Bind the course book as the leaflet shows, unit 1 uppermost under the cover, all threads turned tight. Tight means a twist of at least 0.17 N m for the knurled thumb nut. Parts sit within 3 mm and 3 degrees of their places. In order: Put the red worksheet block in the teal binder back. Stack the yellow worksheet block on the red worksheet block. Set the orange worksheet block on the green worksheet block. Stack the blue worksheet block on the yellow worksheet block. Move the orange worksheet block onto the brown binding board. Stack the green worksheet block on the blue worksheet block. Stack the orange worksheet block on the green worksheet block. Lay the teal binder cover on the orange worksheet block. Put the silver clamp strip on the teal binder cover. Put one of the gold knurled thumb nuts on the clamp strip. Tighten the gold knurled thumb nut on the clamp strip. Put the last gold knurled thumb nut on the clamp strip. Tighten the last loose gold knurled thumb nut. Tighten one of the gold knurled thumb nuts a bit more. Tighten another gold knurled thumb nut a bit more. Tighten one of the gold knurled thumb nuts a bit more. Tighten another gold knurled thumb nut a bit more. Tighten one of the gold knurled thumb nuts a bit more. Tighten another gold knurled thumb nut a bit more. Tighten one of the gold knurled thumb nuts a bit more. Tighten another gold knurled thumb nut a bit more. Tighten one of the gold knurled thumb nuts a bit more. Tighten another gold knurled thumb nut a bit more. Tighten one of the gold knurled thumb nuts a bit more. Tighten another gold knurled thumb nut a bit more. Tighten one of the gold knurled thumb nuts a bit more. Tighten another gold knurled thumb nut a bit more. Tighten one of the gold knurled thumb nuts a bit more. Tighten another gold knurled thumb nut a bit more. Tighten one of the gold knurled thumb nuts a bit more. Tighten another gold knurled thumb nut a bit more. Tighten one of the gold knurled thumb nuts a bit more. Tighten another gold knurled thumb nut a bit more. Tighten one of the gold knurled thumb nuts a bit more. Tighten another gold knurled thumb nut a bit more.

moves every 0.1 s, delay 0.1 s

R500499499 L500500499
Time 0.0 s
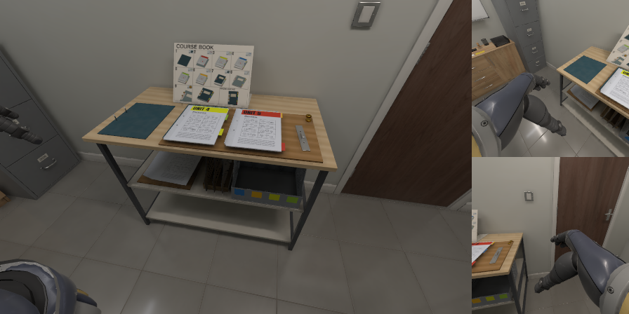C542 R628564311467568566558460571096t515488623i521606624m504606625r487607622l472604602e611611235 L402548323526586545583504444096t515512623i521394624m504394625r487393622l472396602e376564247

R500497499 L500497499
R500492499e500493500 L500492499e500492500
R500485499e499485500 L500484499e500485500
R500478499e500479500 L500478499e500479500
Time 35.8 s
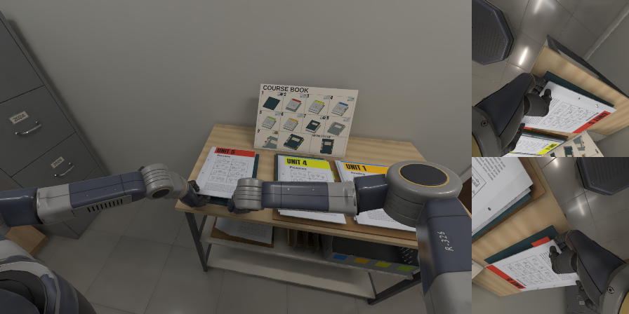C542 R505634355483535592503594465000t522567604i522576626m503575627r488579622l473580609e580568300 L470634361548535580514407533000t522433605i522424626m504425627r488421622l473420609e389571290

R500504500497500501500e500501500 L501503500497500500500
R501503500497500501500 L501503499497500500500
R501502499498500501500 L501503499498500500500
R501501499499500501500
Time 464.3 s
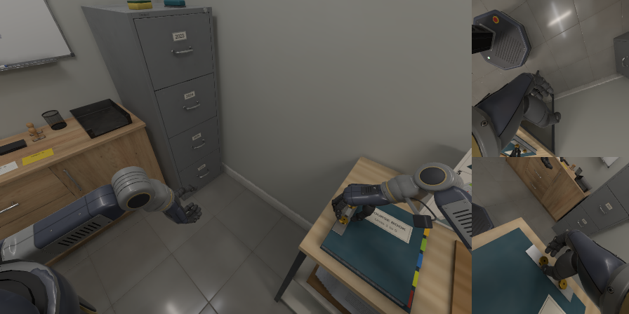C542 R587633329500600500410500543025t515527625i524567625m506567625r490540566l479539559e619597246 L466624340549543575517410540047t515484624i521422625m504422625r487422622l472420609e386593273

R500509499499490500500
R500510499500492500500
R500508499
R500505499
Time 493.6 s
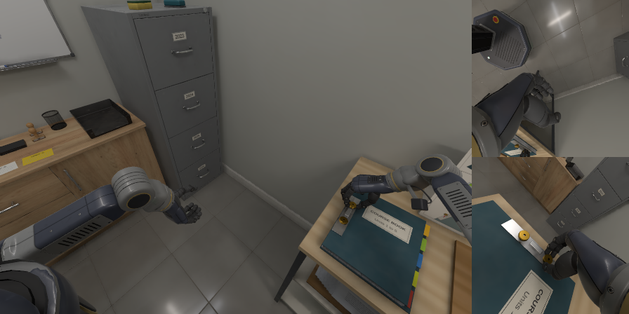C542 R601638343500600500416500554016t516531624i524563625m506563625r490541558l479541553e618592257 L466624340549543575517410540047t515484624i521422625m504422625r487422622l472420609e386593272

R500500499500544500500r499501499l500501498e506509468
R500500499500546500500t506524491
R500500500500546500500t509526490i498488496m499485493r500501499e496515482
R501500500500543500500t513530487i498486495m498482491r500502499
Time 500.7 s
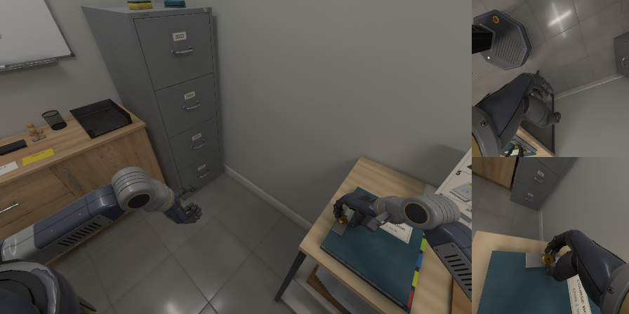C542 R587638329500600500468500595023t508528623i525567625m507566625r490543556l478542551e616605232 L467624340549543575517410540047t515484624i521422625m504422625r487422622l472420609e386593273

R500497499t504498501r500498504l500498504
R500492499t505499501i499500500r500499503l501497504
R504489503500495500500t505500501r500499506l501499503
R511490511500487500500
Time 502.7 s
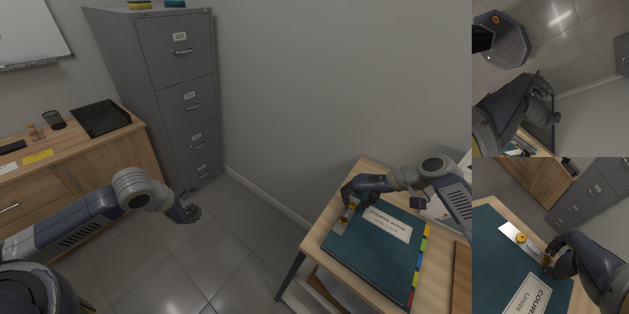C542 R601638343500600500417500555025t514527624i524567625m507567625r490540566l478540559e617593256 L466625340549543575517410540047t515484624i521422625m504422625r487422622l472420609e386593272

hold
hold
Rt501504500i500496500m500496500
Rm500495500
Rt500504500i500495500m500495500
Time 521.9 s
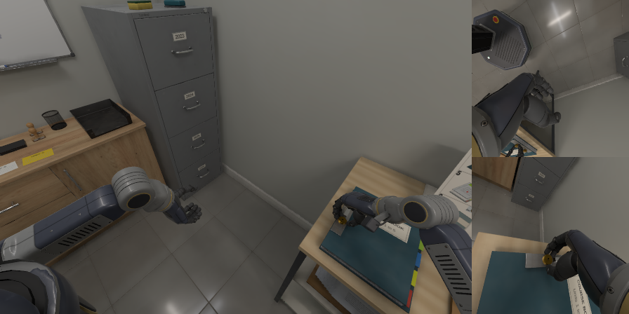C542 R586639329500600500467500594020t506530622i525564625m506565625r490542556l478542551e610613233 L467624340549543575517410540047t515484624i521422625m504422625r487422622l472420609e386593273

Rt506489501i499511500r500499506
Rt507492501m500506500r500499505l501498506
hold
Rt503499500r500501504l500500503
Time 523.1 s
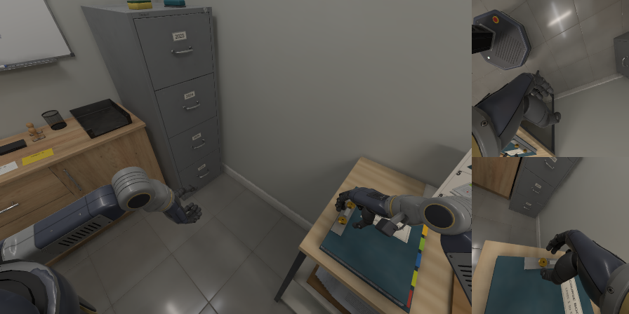C542 R583624323495599514464485592042t515518624i524575625m506575625r490540566l478539560e606616222 L467624340549543575517410540047t515484624i521422625m504422625r487422622l472420609e386593272

R487474469519496508500
R491481478514497506500
R495490488507498504500e476513492
R498497495
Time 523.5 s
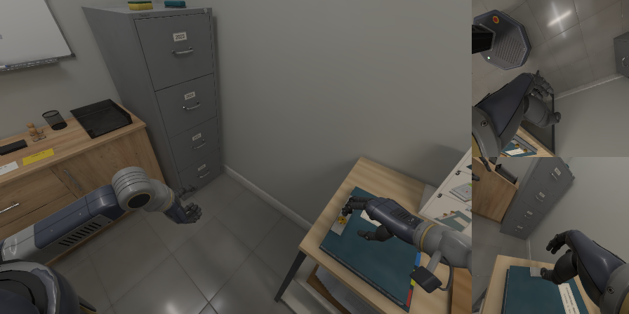C542 R578614312484591538464458583042t515518624i524575625m506575625r490540566l478539560e591626212 L467624340549543575517410540047t515484624i521422625m504422625r487422622l472420609e386593273

R500500499500500500500
hold
hold
hold
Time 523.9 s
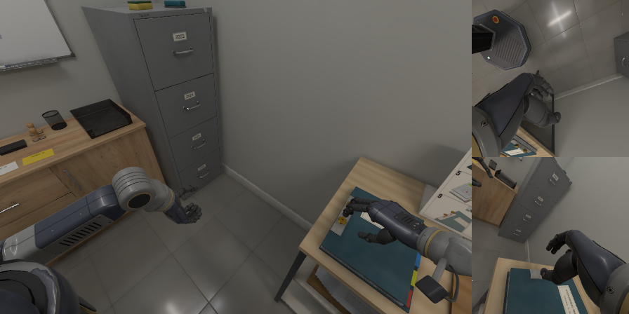C542 R578614312483591539464458583042t515518624i524575625m506575625r490540566l478539560e590627212 L467625340549543575517410540047t515484624i521422625m504422625r487422622l472420609e386593273

hold
hold
hold
hold
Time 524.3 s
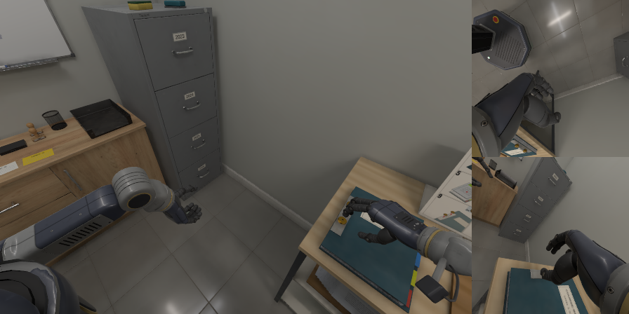C542 R578614312483591538464458583042t515518624i524575625m506575625r490540566l478539560e590626212 L467625340549543575517410540047t515484624i521422625m504422625r487422622l472420609e386593273

hold
hold
hold
hold
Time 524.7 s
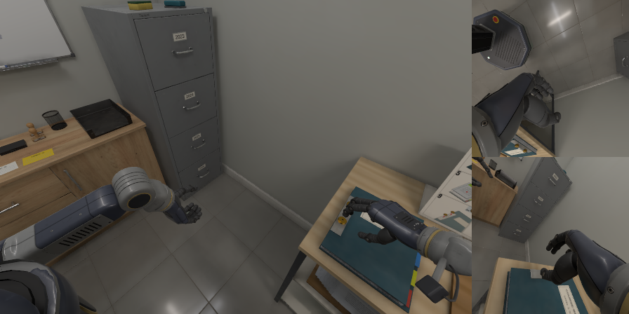C542 R578614312483591538464458583042t515518624i524575625m506575625r490540566l478539560e590626212 L467625340549543575517410540047t515484624i521422625m504422625r487422622l472420609e386593273

done
